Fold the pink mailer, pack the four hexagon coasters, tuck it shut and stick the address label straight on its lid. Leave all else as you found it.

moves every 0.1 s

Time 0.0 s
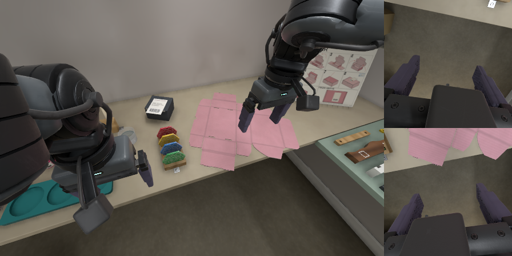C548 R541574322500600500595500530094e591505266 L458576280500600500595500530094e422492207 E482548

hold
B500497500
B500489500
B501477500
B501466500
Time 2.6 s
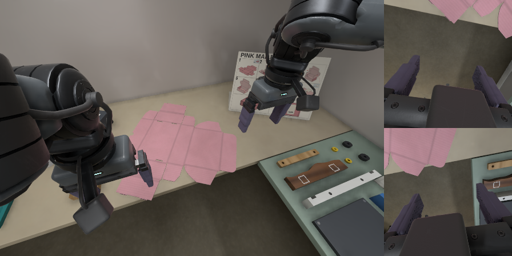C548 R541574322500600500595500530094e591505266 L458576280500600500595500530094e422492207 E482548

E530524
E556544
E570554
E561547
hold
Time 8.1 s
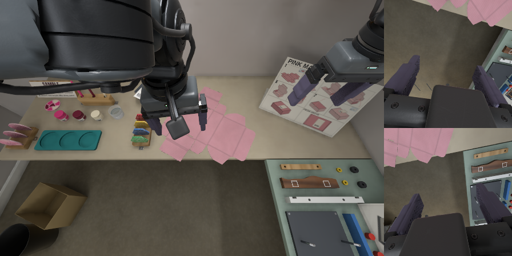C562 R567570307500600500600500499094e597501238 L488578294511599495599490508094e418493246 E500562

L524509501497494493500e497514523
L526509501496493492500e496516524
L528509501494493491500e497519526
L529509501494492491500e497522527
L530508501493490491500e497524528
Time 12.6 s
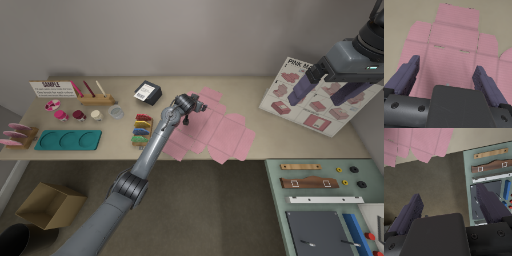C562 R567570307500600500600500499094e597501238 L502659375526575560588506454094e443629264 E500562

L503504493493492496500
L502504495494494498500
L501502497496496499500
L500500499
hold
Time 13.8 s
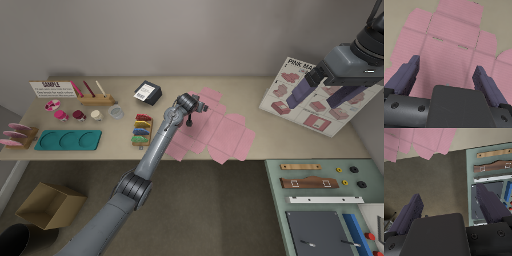C562 R566573306495600497600505504094e598503238 L502661373524579557592500461094e446628264 E500562

R498517493495490510500e512507497
R497521490494488513500e515511498
R495524487494485516500e518514498
R493525483494483519500e521516497
R491525478494481522500e523519497
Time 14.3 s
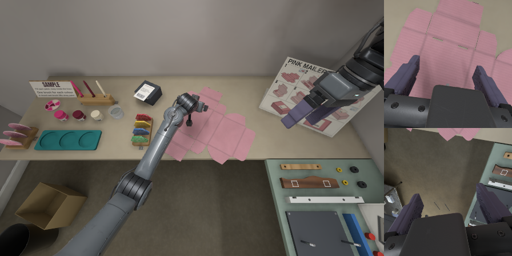C562 R563585299469593481589536529094e607509237 L502660373524579557592500461094e446628264 E500562

R489525473494479525500e524522496
R488524468495478530500e525525495
R487520464496477534500e527528493
R488514462498480536500e528531489
R491509466500487534500e529533483
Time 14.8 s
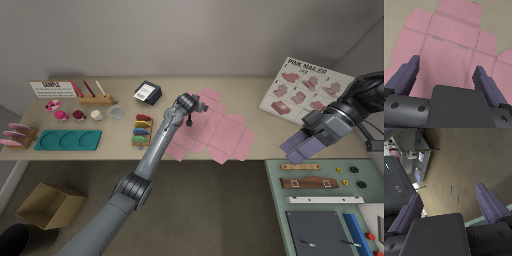C562 R556596280433560456535578553094e621523233 L502661373524579557592500461094e446628264 E500562

R493504473501495529500e528535477
R493502481501502524500e526537473
R495511494503510516500e524539471
R501528513504521505500e519538472
R507541527503527495500e515537476
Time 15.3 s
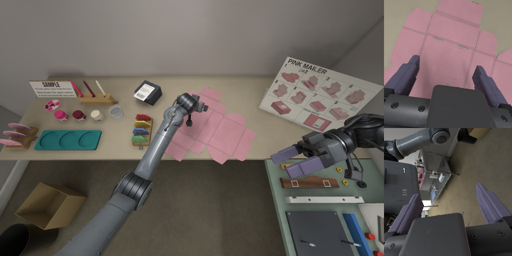C562 R555605278412540475522581554094e635544218 L502661373524579557592500461094e446628264 E500562

R510546532502528491500
R508548531501527490500e510540484 L500500500
R504549528500525490500e507542489
R500550525498522490500e503543497
R496549523498520490500e500541502 Le500501499
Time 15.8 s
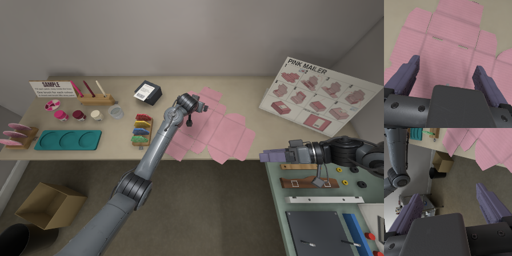C562 R557629292417554512555575537094e639567212 L502661373524579557592500461094e446628264 E500562

R492547520498518489500e497540506
R487542518498514488500e494538514
R483541514498512488500e492534518
R481536513500510487500e490531521
R479532510501507486500e488528525
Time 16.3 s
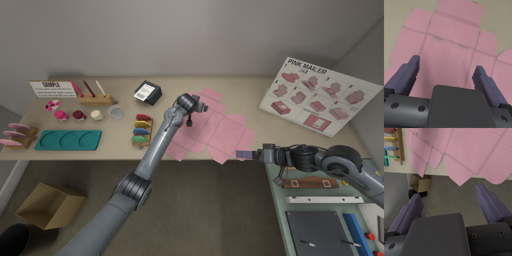C562 R548654302438572531579560517094e635588220 L502661373524579557592500461094e446628264 E500562

R479526510502505486500e487524527
R479521509503504486500e485521529
R480516508504503486500e484517529
R482511509506501486500e483513529
R484507509507500486500e483509529
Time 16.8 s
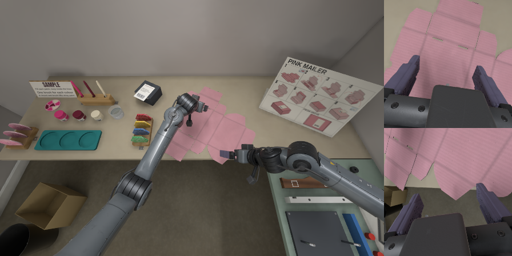C562 R538664306459582539591538516094e627599235 L502661373524579557592500461094e446628264 E500562

R485504508507500487500e483506529
R487500509508500488500e484504526
R489498509508499489500e485502524
R491496508508499490500e486500521
R492495507508499491500e488499518
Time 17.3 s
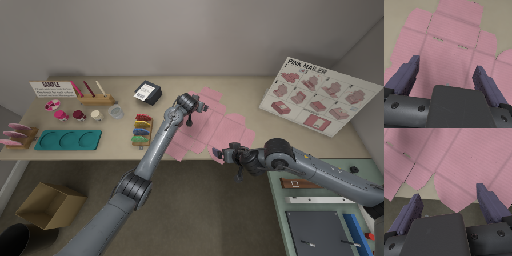C562 R530663311479582552597512521094e618601249 L502661373524579557592500461094e446629264 E500562

R493494506507499492500e489498517
R495495505506499494500e491498513
R496495505505499496500e494498509
R497497503503499497500e495498507
R498498501502499498500
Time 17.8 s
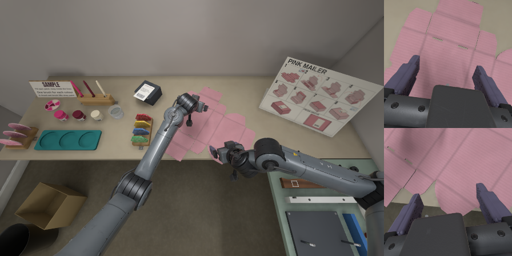C562 R528661314485579559597501524094e614599256 L502661373524579557592500461094e446628264 E500562

R500499501501500499500
hold
hold
R500509501500500500460 L500510501500500500460
R500519501500500500460 L500520501500500500460
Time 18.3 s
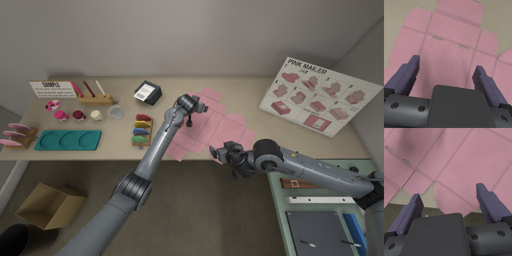C562 R528663314486579560597500524094e614600256 L502664373524579557592500461094e446628263 E500562

R500524501500500500460 L499524501500500500460
R499524501 L500523502
R499526502500500500460 L500525502500500500460
R499527502500500500460e499506497 L500527502500500500460
R500527501500500500460e498505498 L500528501500500500460
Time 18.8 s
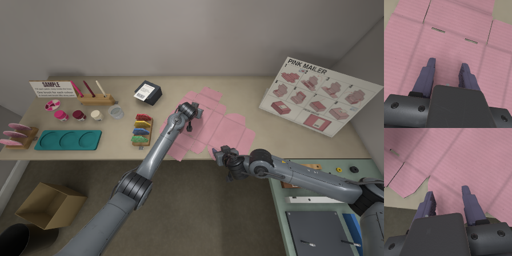C562 R528678315486579560597500523040e613605253 L502678374524579556592500461036e446628264 E500562

R500525501500500500460e499505499 L500525501501500500460
R500522500500500501467 L500521500501500500472
R501517499 L500517499
R506510498500501500500 L500510496
R513510496499503499500 L498510490499500500500
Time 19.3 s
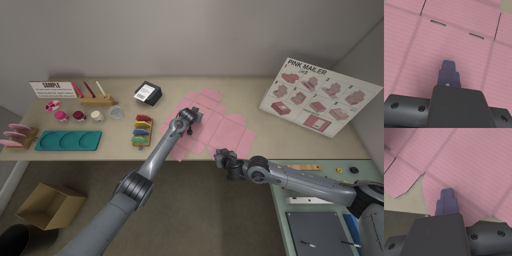C562 R528685315485578561597501522000e613607252 L502685374524578558592500461000e447628263 E500562

R524510495499506499500 L497510482
R533510494499507498500 L497511475498501501500e487516485
R537510495498508497500 L498511470
R539510497498509498500 L497511469497501501500
R538510499499508498500e510492491 L498511468497502501500
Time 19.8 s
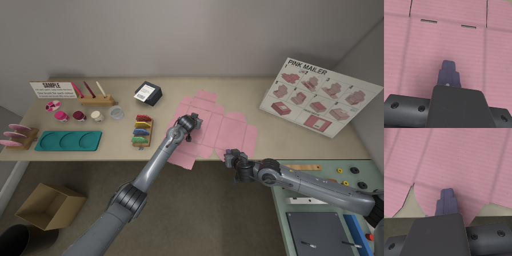C562 R542685315492578562600502509000e619604245 L501685364526577559591500459000e441636255 E500562

R536510502499508498500 L498511468497502501500
R534510505498508497500 L498511468497502501500
R533510507498508497500 L499511468496502501500
R531510510498507498500 L500511468496502501500
R528510512499506498500 L501511469497502501500
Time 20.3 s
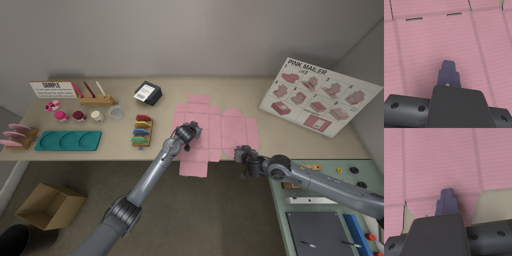C562 R556685321500578562600502497000e623600242 L501685351528577558590500457000e436643245 E500562

R525510514499506498500 L502511470497503501500
R523510516499505498500 L502511470497503502500
R520510519499504498500 L503511471497503502500
R518510521e494501510 L504511471496503501500
R514510522499502499500e492501512 L504511472496503501500
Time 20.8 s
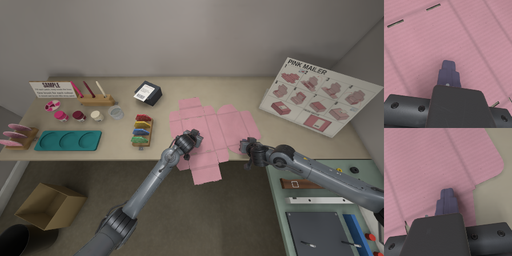C562 R565684331505579562600501491000e622599244 L502684339530577557588500453000e431647237 E500562

R511510522 L504511473497503501500
R507510523 L505511474497503501500
R504510524 L506511475497504501500
R500510525 L506511476497504501500
R497510525500499499500 L507511477497503501500
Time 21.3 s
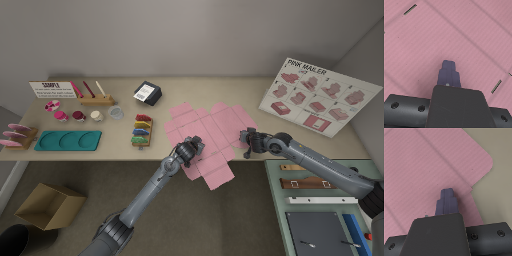C562 R567685345506579562600500490000e617601251 L505685330533577555586500449000e429649231 E500562

R494510525500498500500 L507511478497503501500
R491510525499498500500e481504520 L508511478497504501500
R488510525499498500500 L508511480497504501500
R485510525500497500500 L508511482497503501500
R483510523500497500500 L509511484497503501500
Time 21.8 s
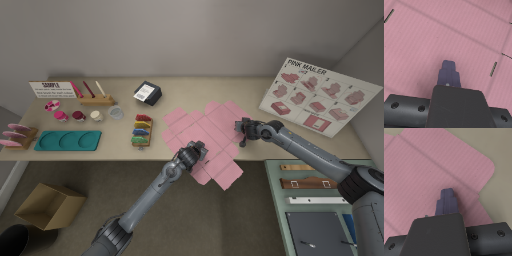C562 R563684358504579562600500494000e608602260 L508684324535577553584500445000e428650228 E500562

R480510524500497500500 L510511485497503501500
R477510524499496501500 L510511487497503501500
R475510522499495501500 L510511488498503501500
R472510522500495501500 L511511489498503501500
R471510520500496500500e467502519 L510511491497503501500
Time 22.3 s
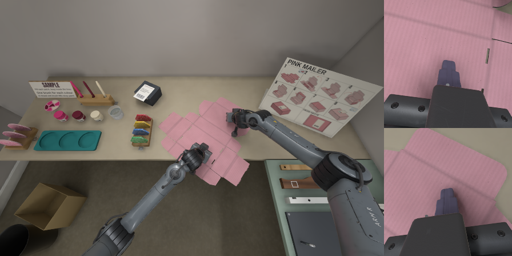C562 R551684373499578562600500502000e595604270 L514684321536577552581501442000e429649228 E500562

R469510517499496500500 L510511493
R466510517499495501500 L510511494498502500500
R468510514499495501500 L510511496498502500500
R470510510499495500500 L509511497498502501500
R474510507500496500500 L507511497
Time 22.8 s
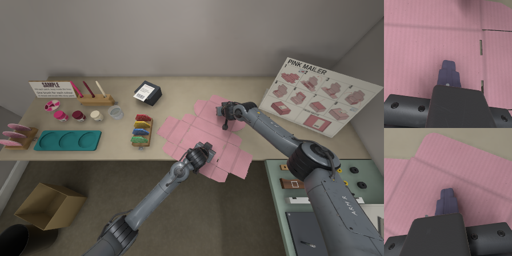C562 R537684383495579562599499510000e578603278 L518684322537578551580501440000e432649230 E500562

R479510504 L505511497
R486510499499498501500 L503511496498501500500
hold
hold
hold
R494495494 L501499495
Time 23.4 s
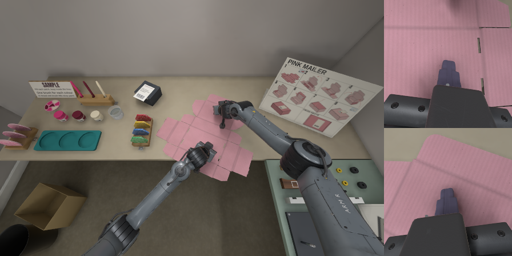C562 R534684385494578562599498511000e573603279 L519684322538578550580501440000e433649231 E500562

R495482491499500502500 L498488496
R505479479e533491493 L487481504499497500500
R513485464500502500500e546494484 L474482512500494500500
R515496453e546501478 L464492513500492500500
R514503449499502501500e542504475 L458500512500491500500
